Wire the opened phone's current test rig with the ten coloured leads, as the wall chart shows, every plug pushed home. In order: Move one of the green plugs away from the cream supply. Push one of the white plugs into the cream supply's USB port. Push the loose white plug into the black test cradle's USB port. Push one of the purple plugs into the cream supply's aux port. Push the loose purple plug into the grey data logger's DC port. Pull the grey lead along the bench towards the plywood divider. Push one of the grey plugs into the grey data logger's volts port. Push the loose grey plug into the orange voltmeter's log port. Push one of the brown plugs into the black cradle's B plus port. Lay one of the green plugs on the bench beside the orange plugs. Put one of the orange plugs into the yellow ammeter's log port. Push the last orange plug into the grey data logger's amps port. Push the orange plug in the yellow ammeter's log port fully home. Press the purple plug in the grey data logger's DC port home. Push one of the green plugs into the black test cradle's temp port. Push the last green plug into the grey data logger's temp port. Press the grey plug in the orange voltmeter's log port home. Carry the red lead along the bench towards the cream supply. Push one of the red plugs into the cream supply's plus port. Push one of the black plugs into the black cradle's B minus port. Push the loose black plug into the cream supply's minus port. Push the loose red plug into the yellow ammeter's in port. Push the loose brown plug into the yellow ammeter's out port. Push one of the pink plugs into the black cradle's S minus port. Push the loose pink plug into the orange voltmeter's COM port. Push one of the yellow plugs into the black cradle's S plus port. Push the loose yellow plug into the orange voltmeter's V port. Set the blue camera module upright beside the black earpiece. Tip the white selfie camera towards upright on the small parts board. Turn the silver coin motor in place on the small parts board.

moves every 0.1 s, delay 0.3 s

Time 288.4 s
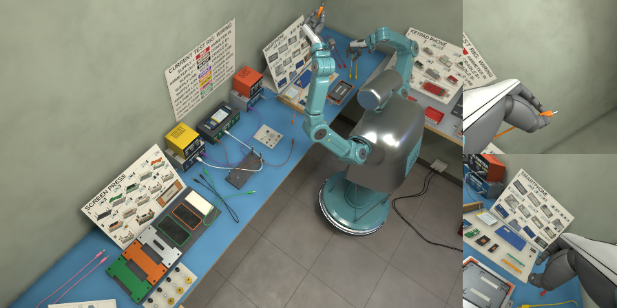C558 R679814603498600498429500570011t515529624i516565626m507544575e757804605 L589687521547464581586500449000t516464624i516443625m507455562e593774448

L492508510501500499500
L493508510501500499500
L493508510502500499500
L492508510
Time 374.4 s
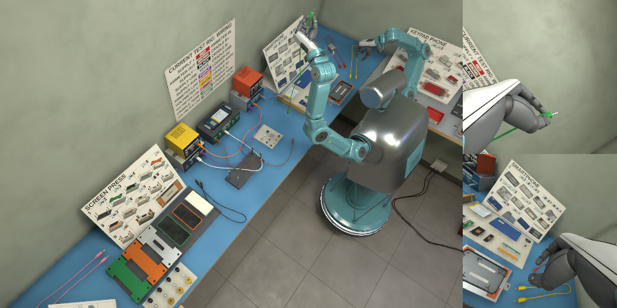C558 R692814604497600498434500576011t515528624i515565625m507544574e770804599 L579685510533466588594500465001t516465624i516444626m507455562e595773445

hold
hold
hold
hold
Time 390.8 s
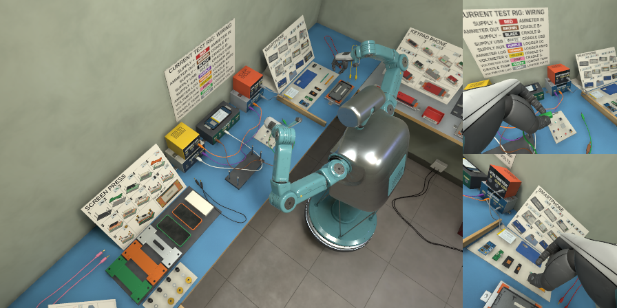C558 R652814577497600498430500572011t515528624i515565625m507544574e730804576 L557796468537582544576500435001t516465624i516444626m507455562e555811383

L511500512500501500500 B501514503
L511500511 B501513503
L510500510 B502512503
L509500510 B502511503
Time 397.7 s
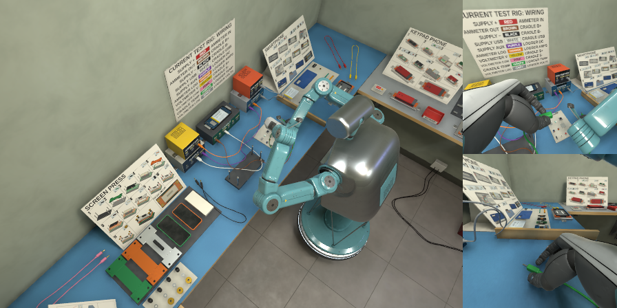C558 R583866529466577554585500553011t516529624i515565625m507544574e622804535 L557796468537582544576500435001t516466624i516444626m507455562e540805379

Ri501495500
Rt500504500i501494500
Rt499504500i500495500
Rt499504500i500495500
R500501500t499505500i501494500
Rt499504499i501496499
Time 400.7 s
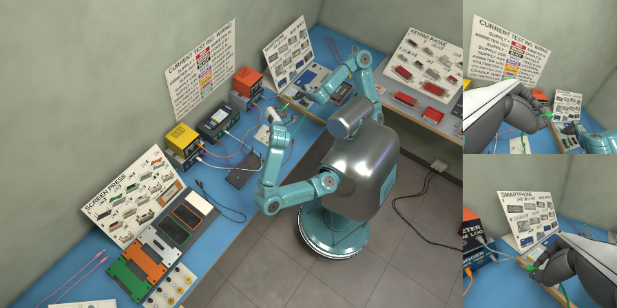C558 R595820547443581512521501598001t516535624i516556626m507545563e675778558 L558758471560536571576500435001t516466624i516445626m507455562e540803381

R500452514499476513500t502515495i503484494 L487500531500492500500
R500450511498477515500t502517494i503483493 L486502535499491501500
R500449510496478517500t502519493i502481492 L484504537499490501500t501491498
R500450509494479518500 L483506535499489501500t501489497i502510496
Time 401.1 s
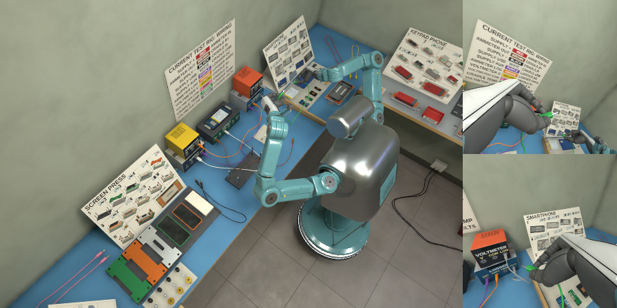C558 R594800554431571488483501599000t516535624i518556626m507545563e693791566 L553754482555532577582500442001t516466624i516445625m507455562e539799389

R501454508493481517500 L483509532499487501500t501487496i502512495
R501459506493484514500e504505501 L484513529499487501500t501486496i502514495
R500468504494488511500 L484521527498487501500t502484495i503515494
R499478502496492507500t503515495i500484493 L484529525498486501500t501486496i502514495
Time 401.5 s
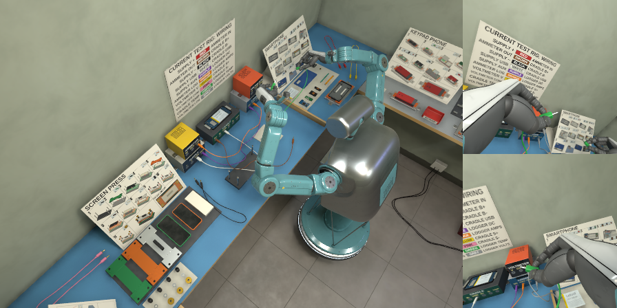C558 R594781557424554464457500590000t516535624i519555626m507545563e700797568 L547756495544534583589500454001t516466624i516445625m507455562e538796398

R499487502497495504500t504514496i500485494 L485535523498484501500t500493498i501509497e499501509
R499491501498496502500t504508498i500491497 L487539521497484500500t500494498i501508497
R500492500499497502500 L489542518496484500500
R500493500499498501500t501509497i501492497 L490544514496483500500
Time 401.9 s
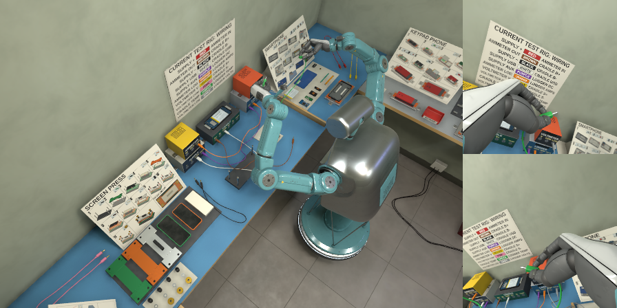C558 R594768558425541448443500582000t516535624i516555626m507545563e700798568 L539766507526537589596500472000t516465624i516445625m507455562e538796403

R500495500499498501500i501491497 L492545511494482501500t501492498
R500496500 L494549509492481500500
L496553509491481499500t501491497
L496555508490480498500t501489497i502510496
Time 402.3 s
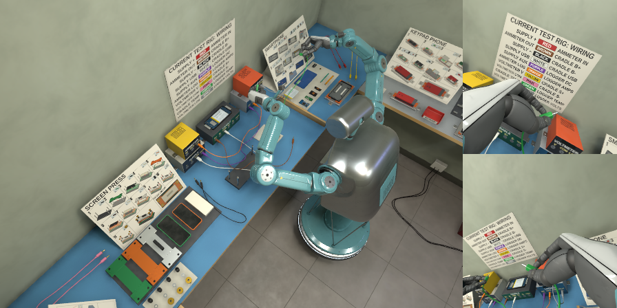C558 R594765558426538444440500580001t518535625i516556626m507545563e698797568 L534784514504542591600500496001t516467624i516445625m507455562e537798409

R499502499 L496555508489480498500t501487496i502512495e505503536
R499505498 L496553508489481497500t500490497i501510496e506506536
R499509496501500499500 L496552508490482496500t501492498i501508497e508509538
R499512495502501498500 L496550507491482496500t501490497i502510496e510507536
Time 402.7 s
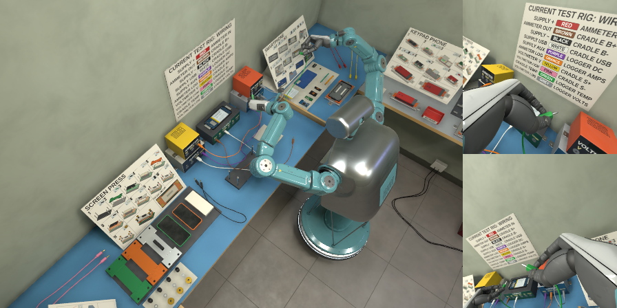C558 R594764558426538444439500579001t518535624i516556626m507545563e698797568 L531810518477555580596500528001t517466624i517445625m507455562e538799422

R497516495t499508498 L495550508492482496500t500493498i501507498e514500535
R497517494501501498500 L495547508493482496500t500491497i501508497e516498533
R498517493502501497500 L496542507494484496500t500490497i501510496e516501531
R498517492502501497500 L496537506495486496500t501488496i502512495e514506527
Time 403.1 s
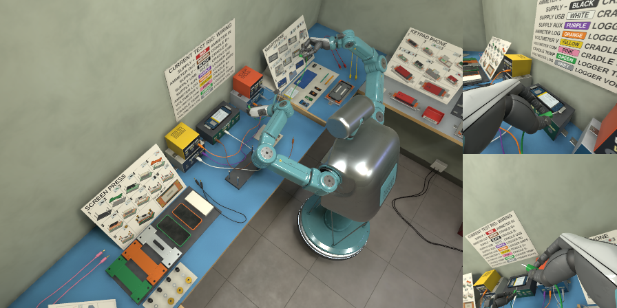C558 R594768556427540445440500580001t518535624i516556626m507545563e699798569 L528829520463565566587500549001t517466624i517445625m507455562e542802437

R497518493502502498500 L495530506496488496500t501486496i502514495
R497517494501502498500 L496523505497489497500t501488497i502512496
R498515494501501498500 L496519505497491497500t500493498i501507498
R498513494501501498500 L496517505497492497500
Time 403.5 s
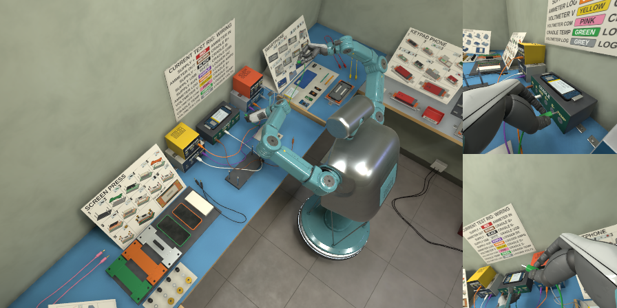C558 R593776553427543447441500581001t517534625i516556626m507545563e700800569 L526847522453572551574500568001t516466624i516445625m507455562e548804449

R498511496 L496515504497493497500
R499507497501500499500 L496513504498494497500
R500504499 L497509503499495498500
R500501499 L498506502499496499500
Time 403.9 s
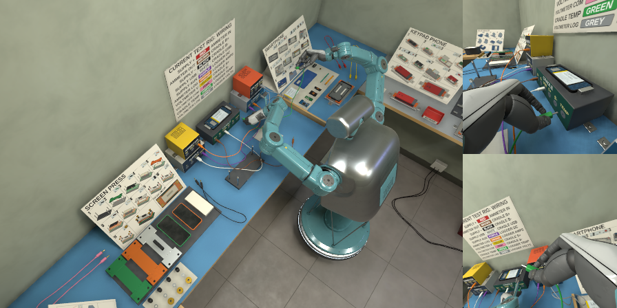C558 R592782551427546449443500582001t517534625i516556626m507545563e701801569 L524855524451577541564500577001t516466624i516445625m507455562e552810456

L499503501
hold
R500500500 L500501500
hold
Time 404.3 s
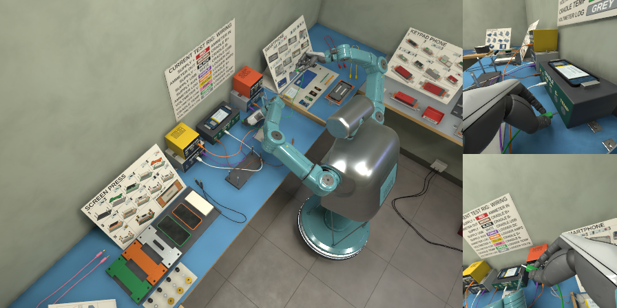C558 R591784551427547450443500582001t517534625i516556626m507545563e701801569 L523859525450579536558500581001t516466624i516445625m507455562e554812459

hold
hold
L496499501
L493499502
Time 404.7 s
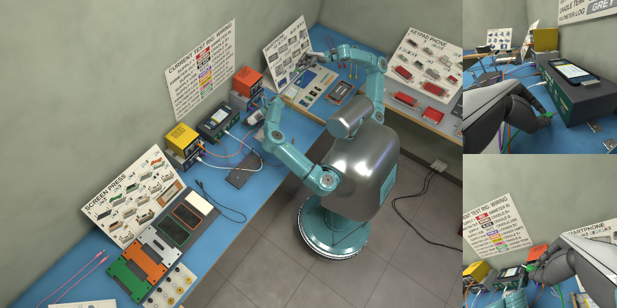C558 R591784551428547450443500582001t517534625i516556626m507545563e701801569 L523859525450579536558500581001t516466624i516445625m507455562e554812459

L493499503
L495500503
L497500503
L497500503
L497500503
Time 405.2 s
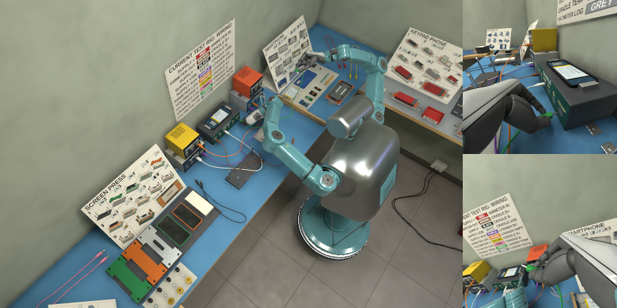C558 R591784551427547450443500582001t517534625i516556626m507545563e701801569 L520859526450579536558500581001t516466624i516445625m507455562e554812459

L497500503
L498500502
hold
Lt501491497i501510496
